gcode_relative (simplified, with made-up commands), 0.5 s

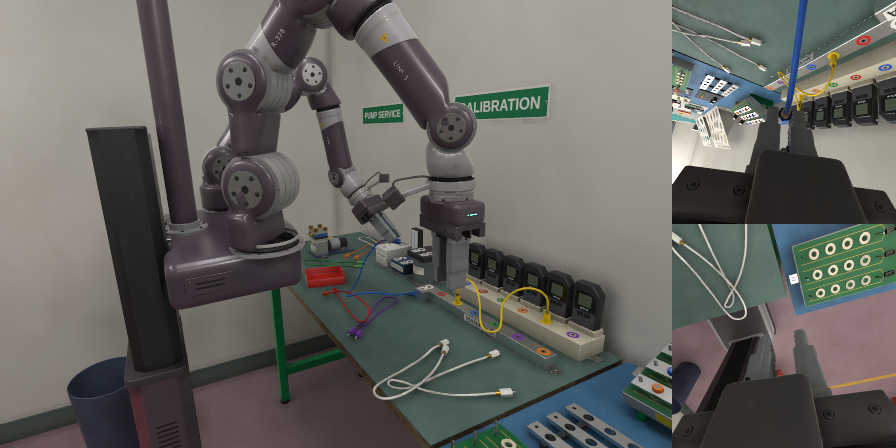R 288 -396 297, 1 -1 -100, -11 -99 0, 23. L 452 15 234, 34 -61 -71, 88 48 1, 13. Base. Camera -95 -831 533, 40 88 -25, 90 -42 -5

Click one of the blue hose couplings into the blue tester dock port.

T1 G91 G1 X-0.1 Y0.3 Z0.1
T2 G91 G1 X1.8 Y45.6 Z91.6 A-0.1 B-0.1 C13.6 S0.0
